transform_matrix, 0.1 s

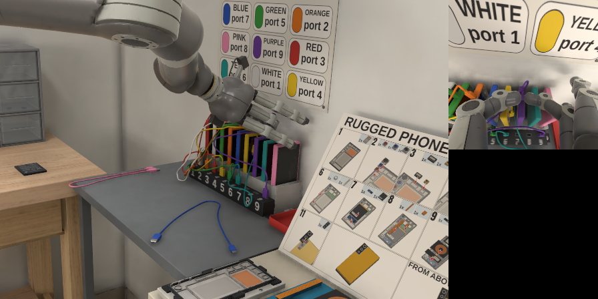R 767 -249 190, 79 -33 -51, -36 -93 6, 4, tips 0 -16 158, 30 99 175, 0 12 160, -30 95 176. Base. Camera -263 -810 473, 80 53 -29, 56 -83 4
matrix: 0.497 -0.356 0.791 0.767 -0.138 -0.933 -0.333 -0.249 0.856 0.056 -0.513 0.190; gripper: 0.004; thumb: 0.000 -0.016 0.158; index: 0.030 0.099 0.175; middle: 0.000 0.012 0.160; ring: -0.030 0.095 0.176
base: 0.000 0.000 0.000

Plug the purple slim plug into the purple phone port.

matrix: 0.498 -0.356 0.791 0.768 -0.138 -0.933 -0.332 -0.249 0.856 0.056 -0.513 0.187; gripper: 0.000; thumb: 0.000 -0.005 0.152; middle: 0.000 -0.005 0.150
